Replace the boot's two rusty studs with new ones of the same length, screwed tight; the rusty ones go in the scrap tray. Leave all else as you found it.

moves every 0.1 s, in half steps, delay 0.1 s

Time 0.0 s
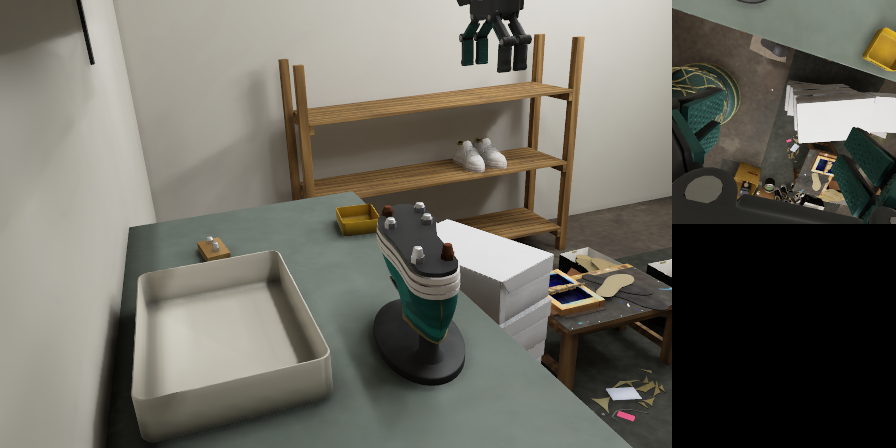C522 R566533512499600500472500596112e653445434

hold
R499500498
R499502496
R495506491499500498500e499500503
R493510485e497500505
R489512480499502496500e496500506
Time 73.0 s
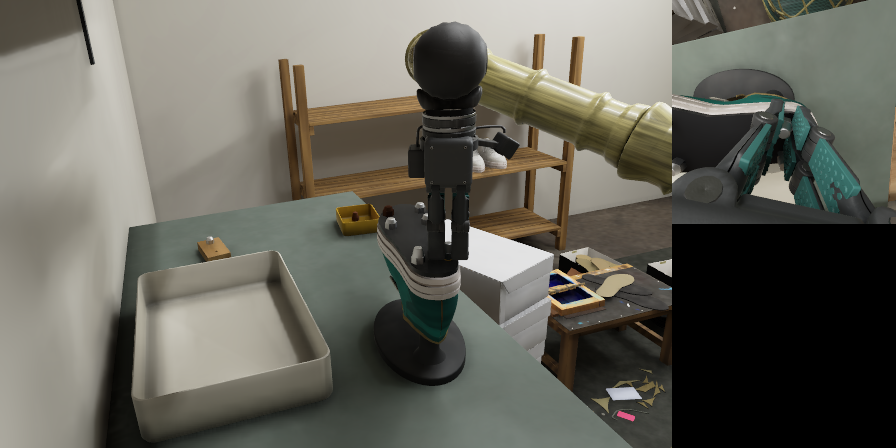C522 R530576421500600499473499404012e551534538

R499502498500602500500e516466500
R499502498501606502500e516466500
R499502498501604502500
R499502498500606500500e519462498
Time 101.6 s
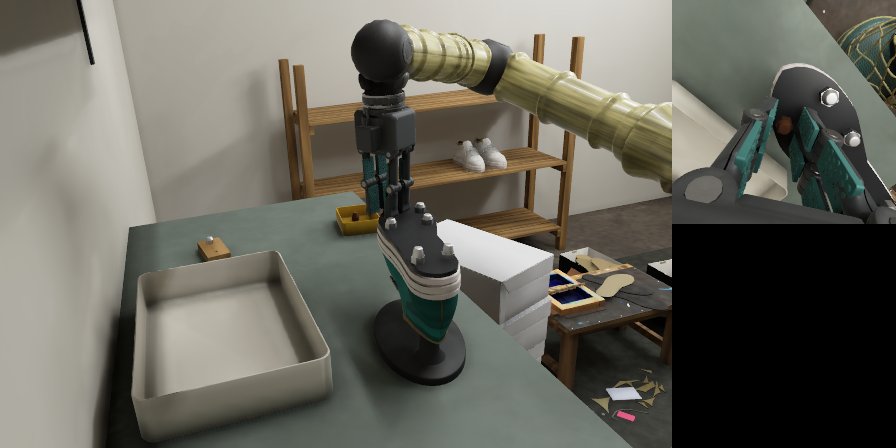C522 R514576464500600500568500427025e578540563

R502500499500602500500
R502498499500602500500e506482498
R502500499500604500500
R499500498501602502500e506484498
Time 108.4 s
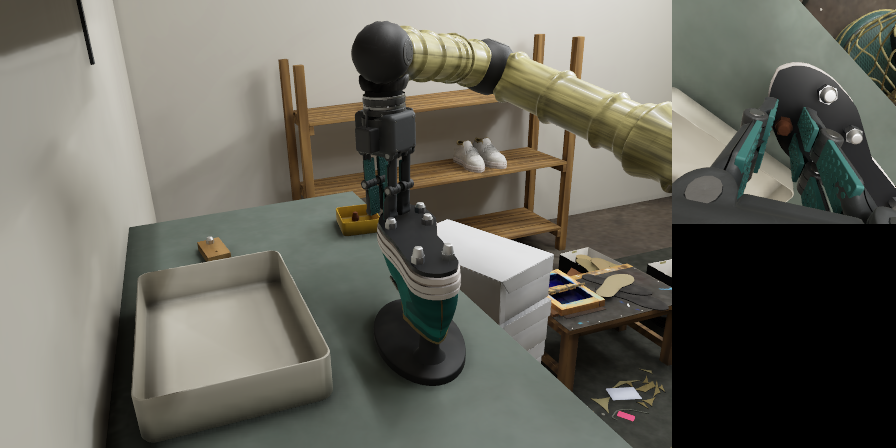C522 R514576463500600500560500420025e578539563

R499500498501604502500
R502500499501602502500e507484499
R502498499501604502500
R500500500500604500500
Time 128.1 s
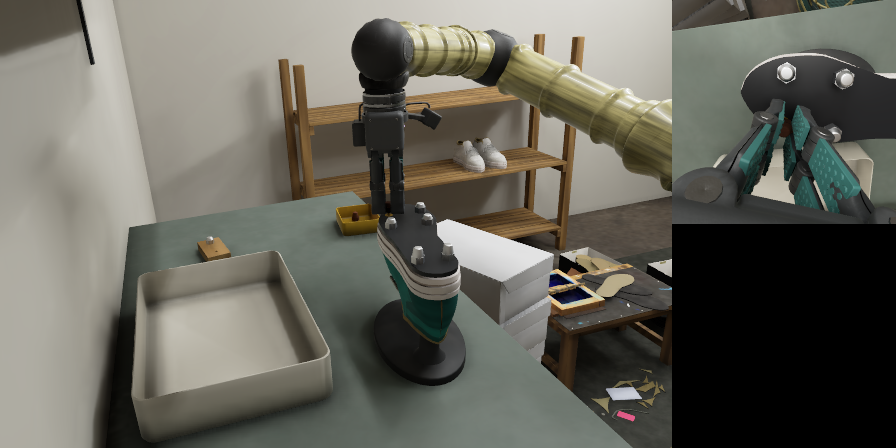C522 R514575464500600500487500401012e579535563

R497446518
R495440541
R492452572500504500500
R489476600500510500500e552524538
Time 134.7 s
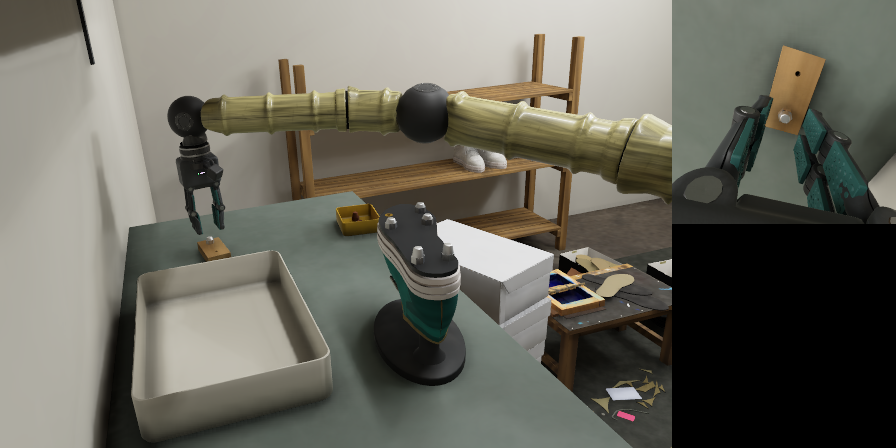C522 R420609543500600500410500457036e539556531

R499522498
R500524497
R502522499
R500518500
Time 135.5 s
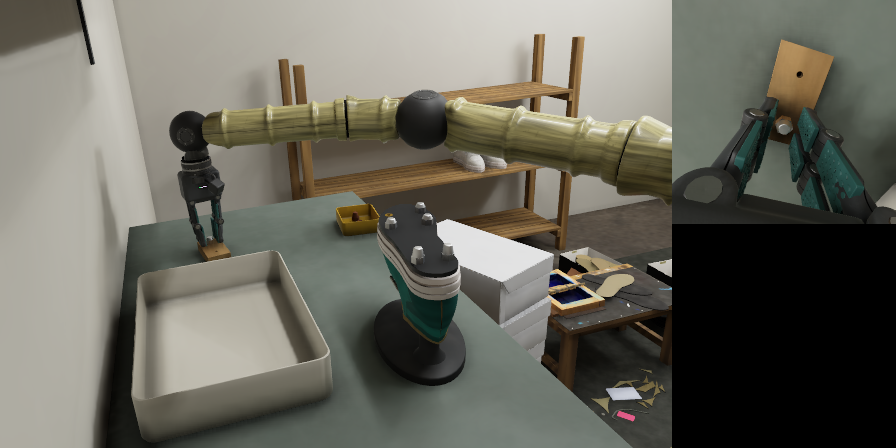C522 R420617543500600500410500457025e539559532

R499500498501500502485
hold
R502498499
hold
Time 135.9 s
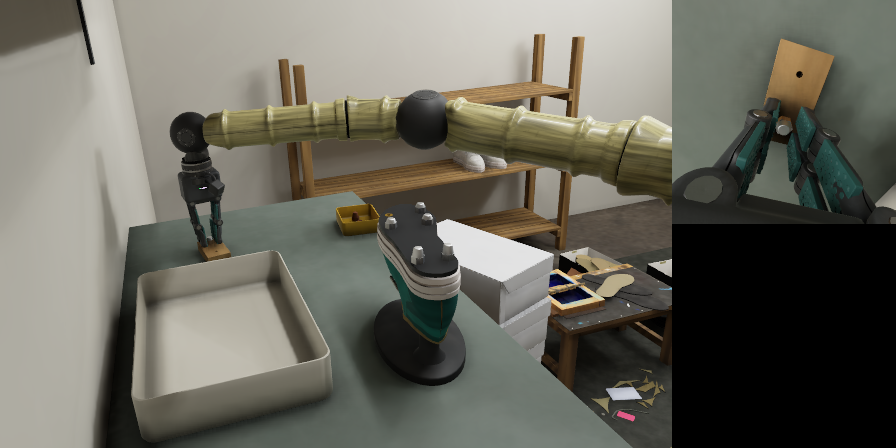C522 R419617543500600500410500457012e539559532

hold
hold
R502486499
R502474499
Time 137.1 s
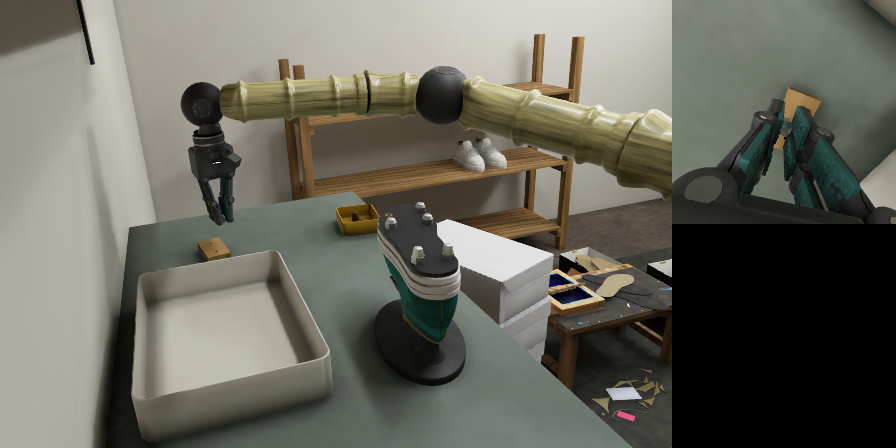C522 R432601533500600501415500448012e550550543

R583458434499482498500e555478548
R586456429499482498500e550482542
R588456427499484498500
R586456429499484498500
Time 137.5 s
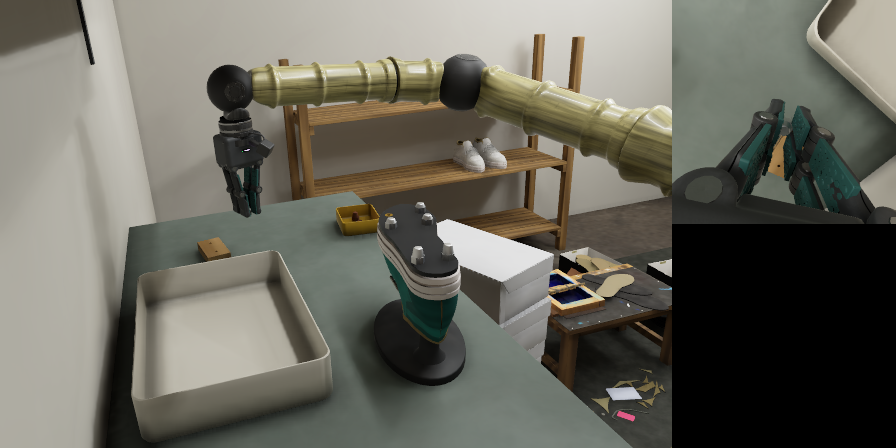C522 R449592518499600501422500437012e562546553

R586456429497484497500e539482525
R586456429499484496500e532486520
R585456427500482497500e530486517
R584456428499482498500e527484514
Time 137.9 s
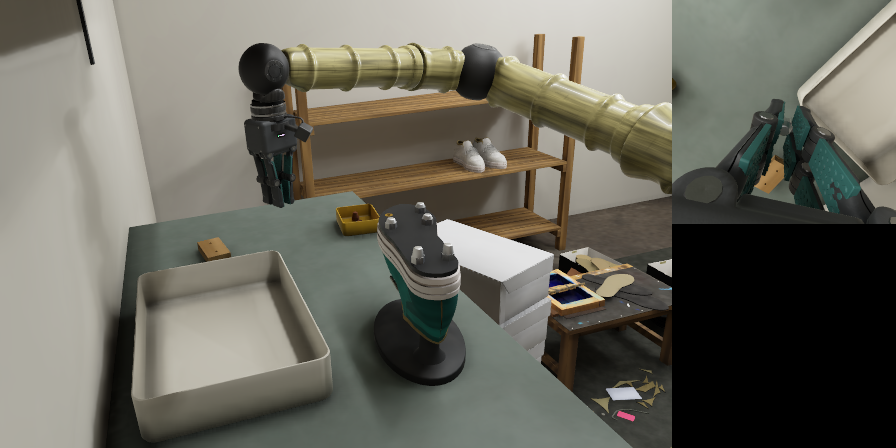C522 R468582503499600501430500428012e571541559

R586456429497482497500e525480511
R586456429497484497500e519482508
R586456429499484498500e513484503
R585458427500484497500
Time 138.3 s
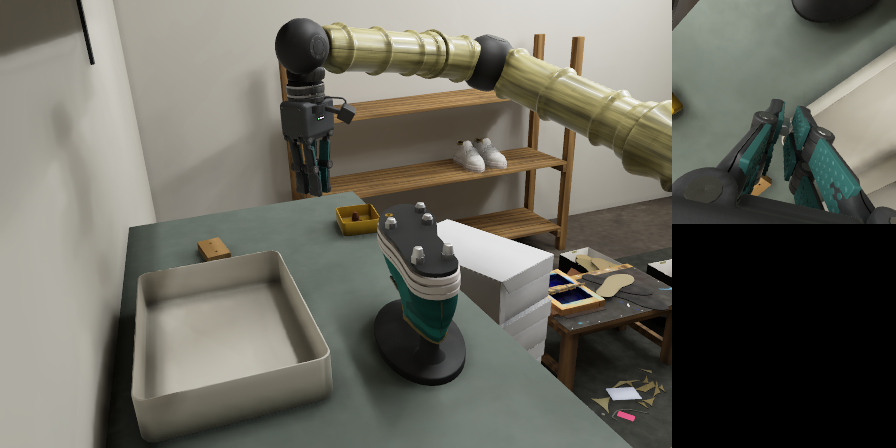C522 R486573487499600501440500420012e577538562

R580464431500484497500
R577472434499482498500
R571484441497482497500e503490497
R563494448497484497500e497496497
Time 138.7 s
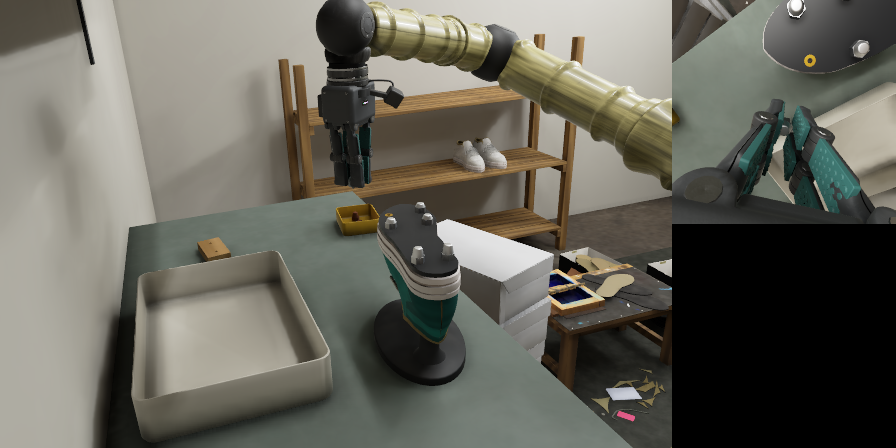C522 R503566473499600501451500413012e580533562

R551502455499488498500e497498497
R540506464499490498500
R528512477
R515516487
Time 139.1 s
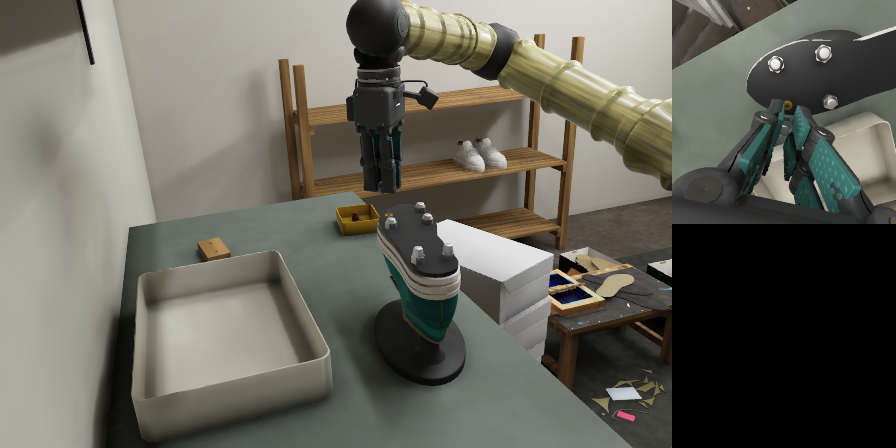C522 R513567464499600500458500409012e580532562

R505512493
hold
hold
hold
R500500500
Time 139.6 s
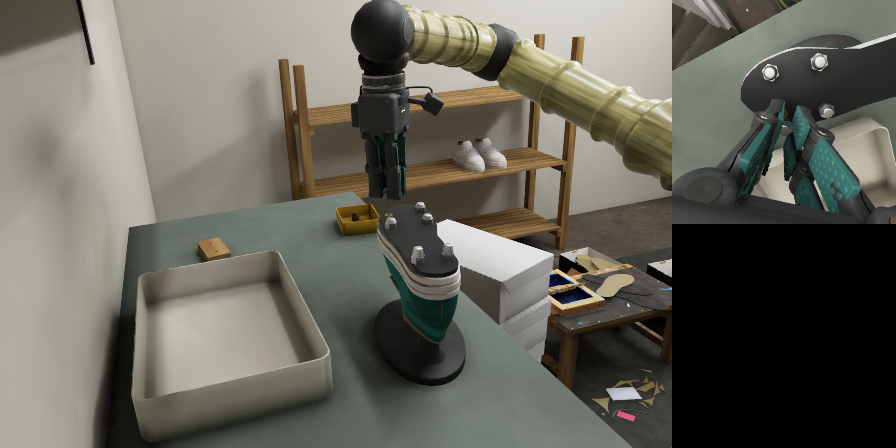C522 R514569463500600500458500409012e580532562

R500504500
R500510500
R502512499
R502510499
R500510500
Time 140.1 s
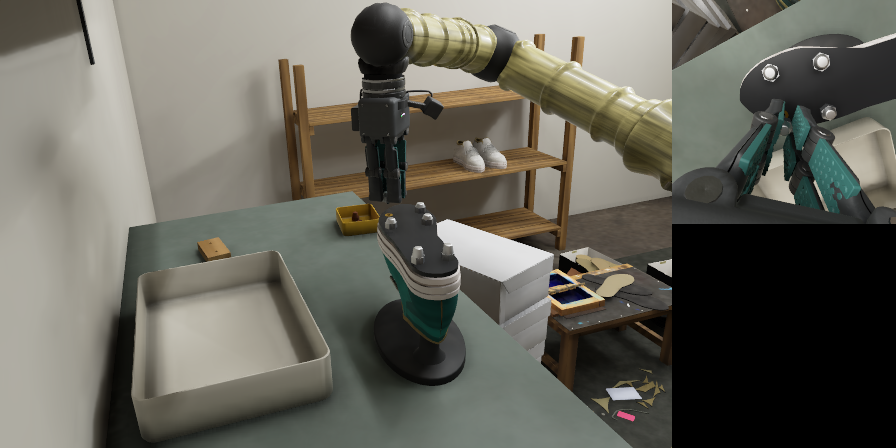C522 R514571463500600500458500409012e580533562

R500512500
R502512499
R502510499
R499510498
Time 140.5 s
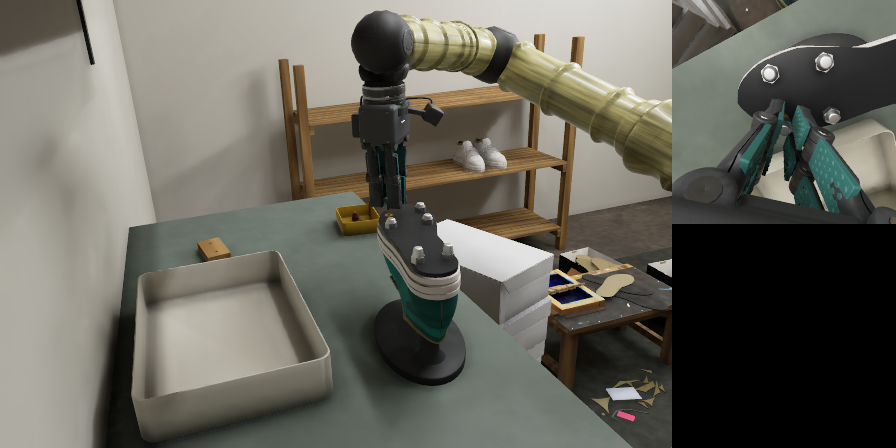C522 R514573463500600500458500409012e580534562

R499510498
R500510500
R500510500
R502510499
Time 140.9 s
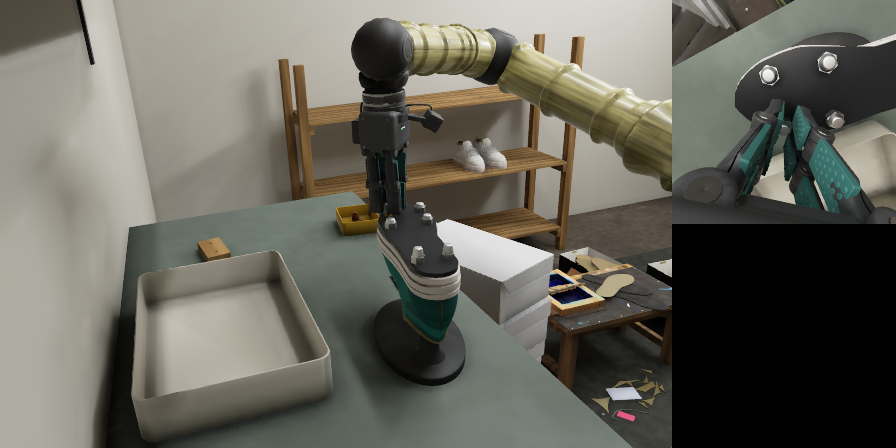C522 R514576464500600500458500409012e580535563

R502498499
hold
hold
hold
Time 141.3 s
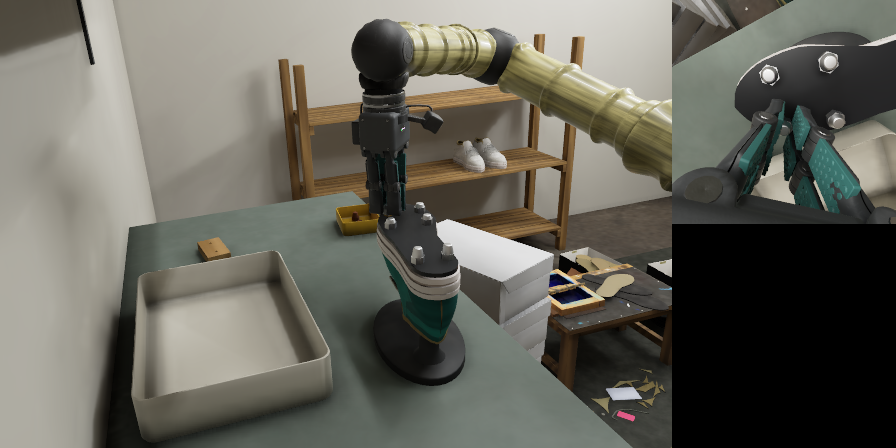C522 R514576464500600500458500409012e580534563

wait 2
R503500497502538499500
R503500497502578499500e505482496
R503500497500598500500
R503500497501602502500e506484498
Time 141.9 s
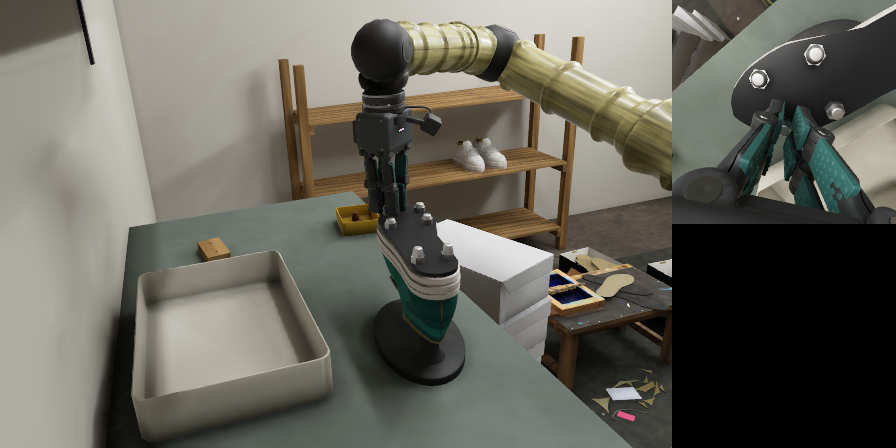C522 R514576464500600500435500424012e581532562

R503500497501604502500
R503500497500604500500e506480495
R503500497500604500500
R503500497500604500500e508478494
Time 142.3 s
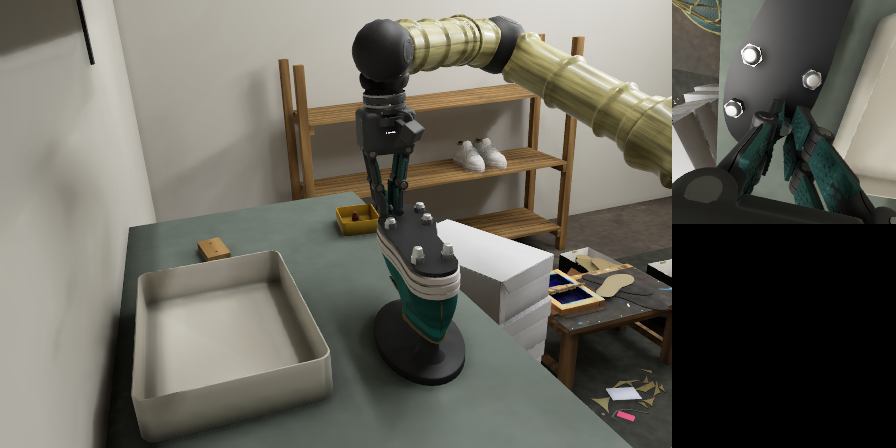C522 R514576464500600500400500490012e582528562

R503500497502604499500
R503500497500604500500e508478494
R503500497501604502500
R503500497500604500500e509476492
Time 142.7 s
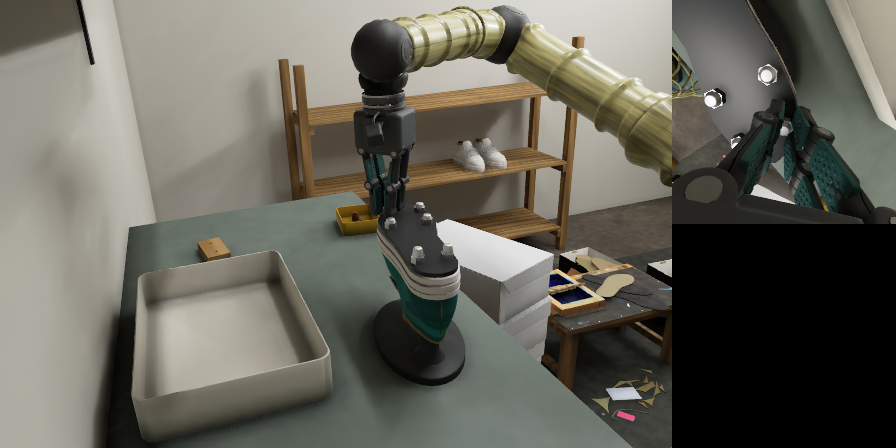C522 R514576464500600500422500563012e584523561

R503500497500608500500e508480494
R503500497500608500500
R503500497502608499500e510470490
R503500497502608499500
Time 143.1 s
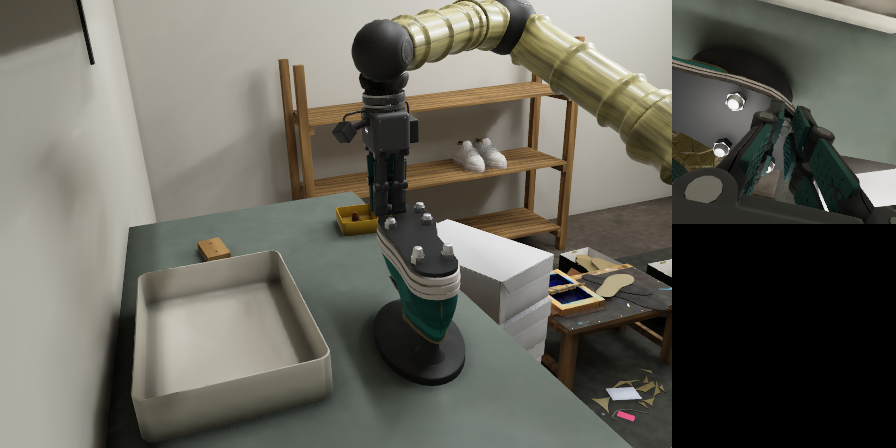C522 R514576464500600500490500599012e587518559

R503498497501608502500e511470488
R503498497501608502500
R503496497500608500500e511470488
R503496497500608500500
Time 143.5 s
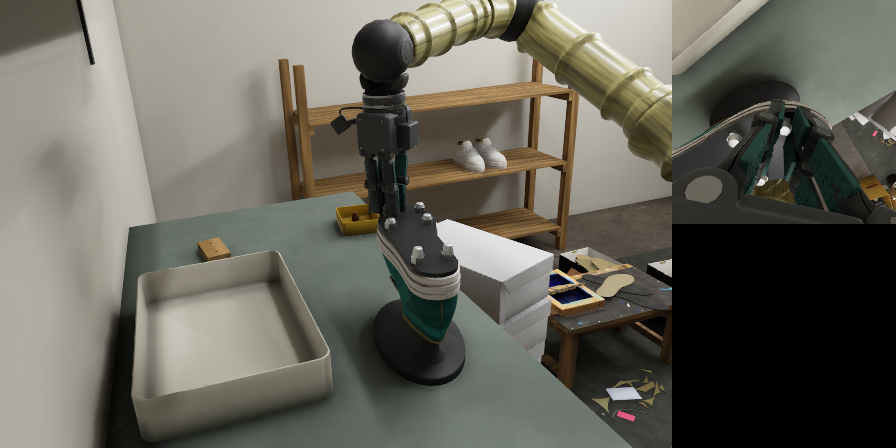C522 R514576464500600500565500576012e589511557

R503496497501608502500e513466484
R503494497503602500500
R503494497500564500500
R503494497500524500500
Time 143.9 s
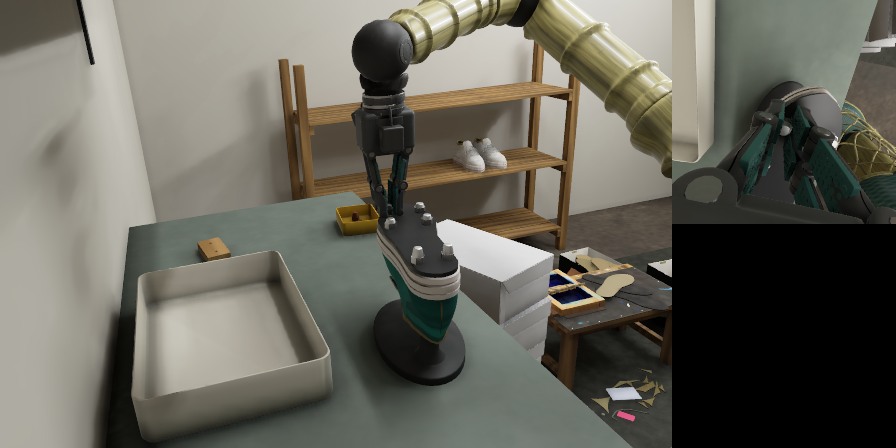C522 R514576463500600500600500508012e592504553

hold
hold
R502498499
hold
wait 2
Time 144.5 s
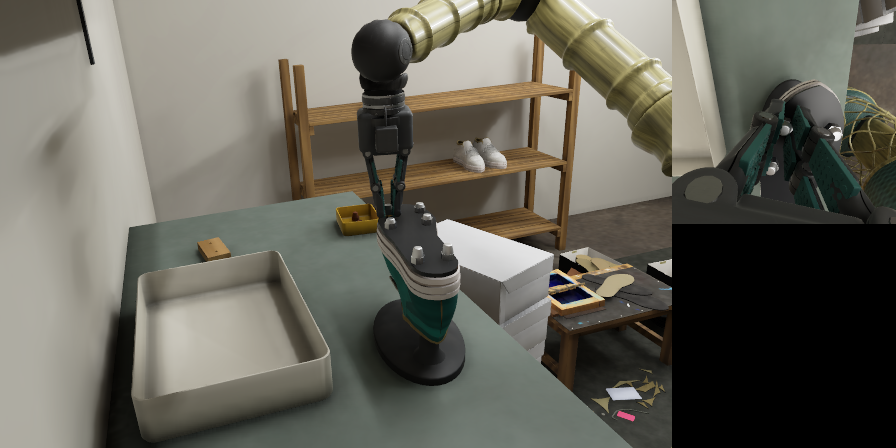C522 R514576464500600500600500498012e592503553

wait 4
R502500499500500500513
hold
hold
hold
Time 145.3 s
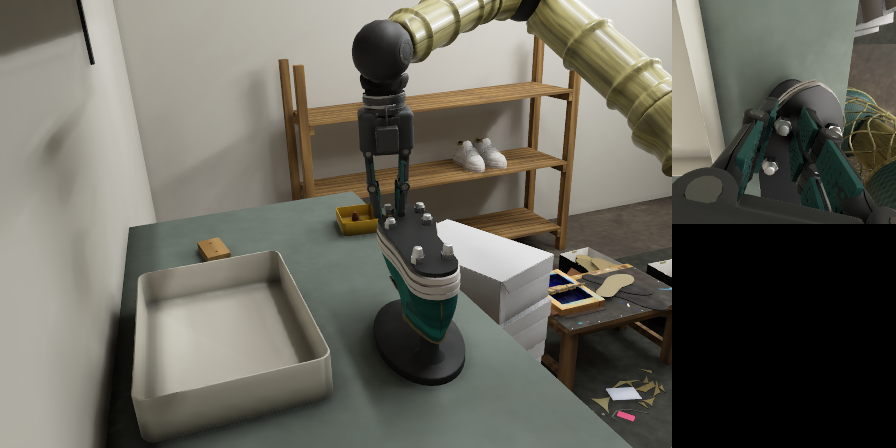C522 R514576463500600500600500498025e592503553

hold
R499498498500472500500
R502496499499430498500e490522510
R502496499499404498500e487534516
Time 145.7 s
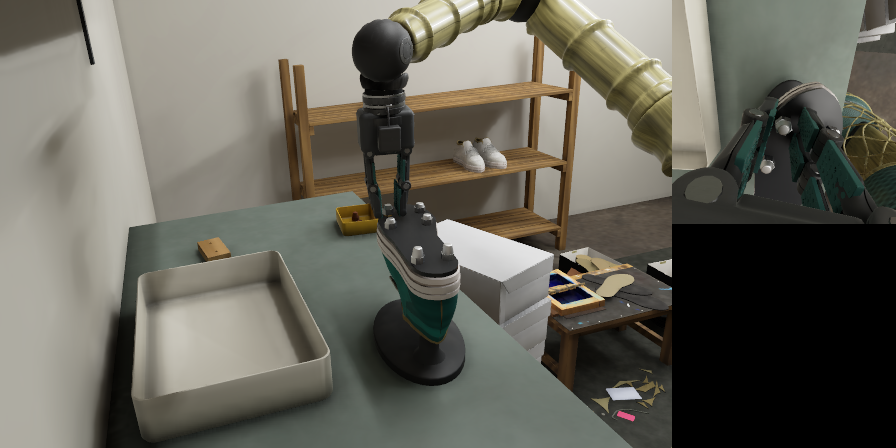C522 R514576463500600500599500514025e592503553

R500498500499396498500
R502500499499394498500e485534513
R500500497500392500500
R499502498500392500500e486532511
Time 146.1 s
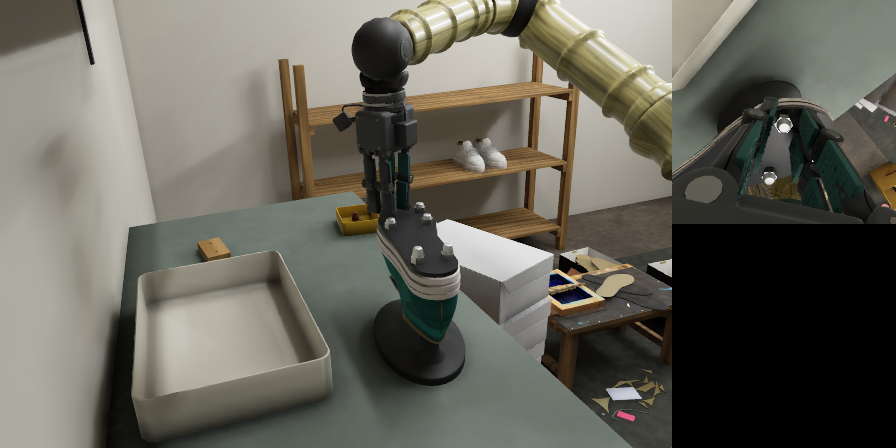C522 R514575463500600500560500580025e590510556

R500500500499394498500
R500500500499396498500e488532510
R502500499500396500500
R502502499502396499500e487528506
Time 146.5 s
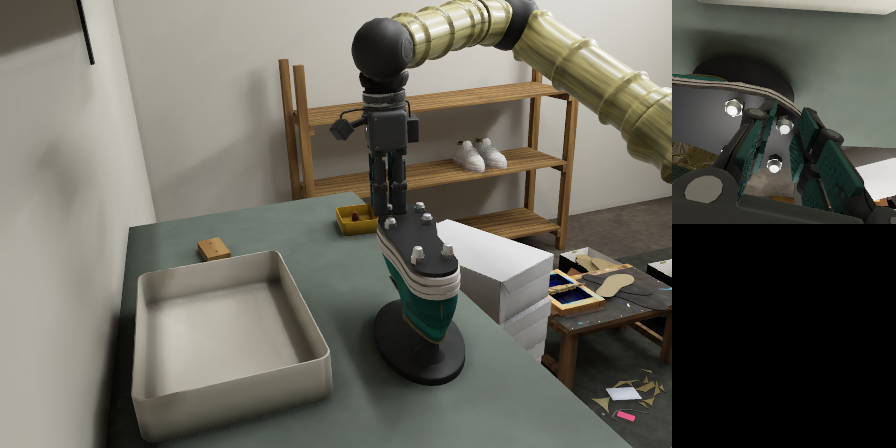C522 R514575463500600500485500599025e587517559

R500500497500398497500
R499500498499398498500e489526506
R499500498499398498500
R500500500499398498500e489524506
